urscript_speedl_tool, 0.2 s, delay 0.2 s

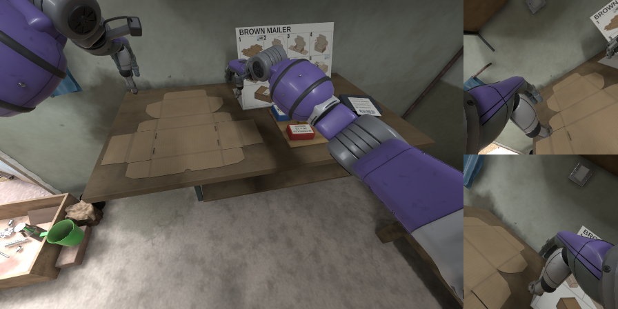R 4 305 616, -18 91 37, -41 -41 82, 62, tips 15 10 125, 21 86 126, 4 87 125, -12 85 122. L -254 202 444, -6 98 18, 27 19 -94, 56, tips 16 -14 124, 21 -84 126, 4 -86 125, -12 -84 122. Base. Camera 1246, 0 74 67, 100 0 0

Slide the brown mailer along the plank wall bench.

speedl(in_tool([0.001, -0.020, 0.043, 0.00, 0.00, 0.00]), a=5) # right
rq_move(151) # right
set_thumb([0.003, 0.042, -0.005]) # right
set_index([0.000, -0.030, -0.003]) # right
set_middle([0.000, -0.018, -0.002]) # right
set_ring([0.000, 0.000, 0.000]) # right
speedl(in_tool([-0.132, -0.132, 0.147, 0.27, -0.03, -0.11]), a=5) # left
rq_move(107) # left
set_thumb([-0.005, 0.027, 0.001]) # left
set_index([0.000, -0.009, -0.002]) # left
set_middle([0.000, 0.000, 0.000]) # left
set_ring([0.000, 0.000, 0.000]) # left
set_base([0.000, 0.000, 0.00])
